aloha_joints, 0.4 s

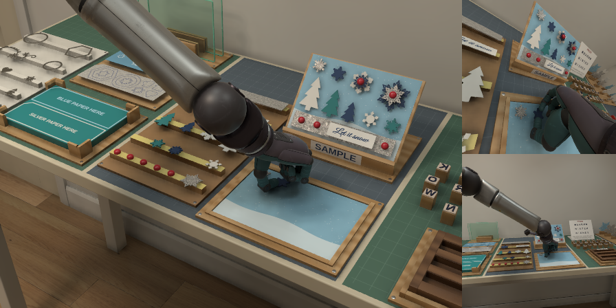R joints 26 88 -55 83 133 44 -91, 385 -521 -2, 3 -4 -100, 64 -76 5, 6, tips 18 32 106, 18 62 108, 7 44 67, -10 42 60, -22 40 54. Torso joints 813. Base. Camera -425 -612 644, 80 18 -58, 21 -98 -2
[0.462, 1.532, -0.966, 1.444, 2.325, 0.761, -1.582, 0.07, 0.018, 0.032, 0.106, 0.018, 0.062, 0.108, 0.007, 0.044, 0.067, -0.010, 0.042, 0.060, -0.022, 0.040, 0.054, 0.813, 0.000, 0.000, 0.000]

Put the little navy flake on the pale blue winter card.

[0.463, 1.535, -0.964, 1.443, 2.327, 0.760, -1.582, 0.17, 0.017, 0.025, 0.108, 0.017, 0.068, 0.107, 0.007, 0.043, 0.071, -0.010, 0.041, 0.063, -0.022, 0.040, 0.057, 0.813, 0.000, 0.000, 0.000]
